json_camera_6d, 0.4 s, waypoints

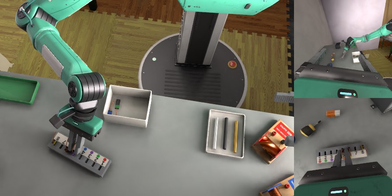R -205 141 888, -27 81 53, -88 -42 20, 11. L 278 40 626, -99 -7 11, 13 -68 72, 110. Camera 903, 0 -43 -90
{"right": {"position": [-0.205, 0.141, 0.888], "rotation": [-0.383, 0.415, -0.825, -0.884, -0.424, 0.197], "gripper": 0.011}, "left": {"position": [0.278, 0.040, 0.626], "rotation": [-0.024, -0.731, -0.682, 0.127, -0.679, 0.724], "gripper": 0.110}}

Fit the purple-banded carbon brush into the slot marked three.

{"right": {"position": [-0.205, 0.143, 0.891], "rotation": [-0.386, 0.413, -0.825, -0.882, -0.427, 0.199], "gripper": 0.011}, "left": {"position": [0.278, 0.040, 0.626], "rotation": [-0.023, -0.732, -0.681, 0.126, -0.678, 0.724], "gripper": 0.110}}
